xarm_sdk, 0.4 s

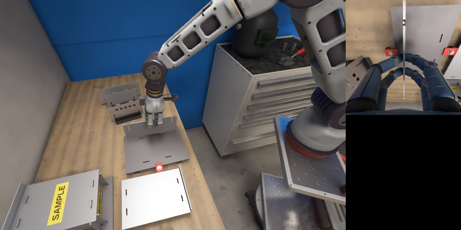R 886 123 108, 12 6 -99, -52 85 -2, 0, tips 18 -5 146, 18 8 146, -18 7 145, -18 -5 145. Base. Camera 676 531 606, 20 -67 -71, -96 -29 0
arm.set_servo_cartesian([886.3, 123.0, 107.6, -179.1, 7.7, -148.4])
arm.set_gripper_position(0)
arm.move_thumb(18.5, -4.5, 145.6)
arm.move_index(18.4, 7.5, 145.7)
arm.move_middle(-18.4, 6.8, 145.5)
arm.move_ring(-18.4, -5.4, 145.2)
base.move(0.0, 0.0, 0.0)

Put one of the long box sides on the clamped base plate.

arm.set_servo_cartesian([888.6, 123.9, 100.0, -180.9, 7.9, -147.3])
arm.set_gripper_position(4)
arm.move_thumb(18.4, 23.7, 126.6)
arm.move_index(18.4, -31.8, 116.2)
arm.move_middle(-18.4, -31.8, 116.4)
arm.move_ring(-18.4, 31.1, 117.9)
base.move(0.0, 0.1, 0.0)
